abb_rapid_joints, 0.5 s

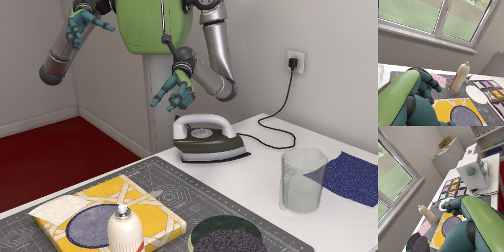R joints 38 22 -31 140 18 -88 112, 487 -29 451, 42 84 -35, 88 -47 -7, 96, tips 15 -12 123, 21 106 124, 4 106 125, -13 107 122, -28 104 102. L joints 10 13 -10 122 -10 -64 88, 590 201 276, 72 -46 -52, -59 -80 -10, 39, tips 15 -9 124, 15 -84 125, 6 -43 74, -10 -40 66, -21 -39 60. Camera 1542 528 661, -88 -24 -41, -24 97 -4
T_ROB_R: MoveAbsJ [38.3,22.2,-31.5,139.9,17.9,-87.8,111.7], vmax, fine, tool0;
T_ROB_R: g_MoveTo 96.0;
T_ROB_R: Set_thumb [14.9,-12.0,123.1];
T_ROB_R: Set_index [21.1,105.6,124.2];
T_ROB_R: Set_middle [3.9,106.3,125.3];
T_ROB_R: Set_ring [-12.6,106.7,121.6];
T_ROB_R: Set_little [-28.1,104.4,102.2];
T_ROB_L: MoveAbsJ [9.5,12.8,-10.3,122.2,-9.7,-64.0,88.4], vmax, fine, tool0;
T_ROB_L: g_MoveTo 39.2;
T_ROB_L: Set_thumb [15.2,-9.5,124.4];
T_ROB_L: Set_index [15.4,-84.0,125.2];
T_ROB_L: Set_middle [6.0,-43.4,74.4];
T_ROB_L: Set_ring [-9.7,-40.0,66.1];
T_ROB_L: Set_little [-20.9,-39.1,59.5];

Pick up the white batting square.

T_ROB_R: MoveAbsJ [38.3,22.2,-31.4,139.9,18.0,-87.7,111.6], vmax, fine, tool0;
T_ROB_L: MoveAbsJ [23.6,12.6,-30.1,103.7,-17.4,-66.5,105.9], vmax, fine, tool0;
T_ROB_L: g_MoveTo 39.3;
T_ROB_L: Set_thumb [15.2,-9.4,124.4];
T_ROB_L: Set_index [15.5,-84.1,125.2];
T_ROB_L: Set_middle [6.0,-43.4,74.5];
T_ROB_L: Set_ring [-9.8,-40.1,66.7];
T_ROB_L: Set_little [-21.5,-39.1,58.9];
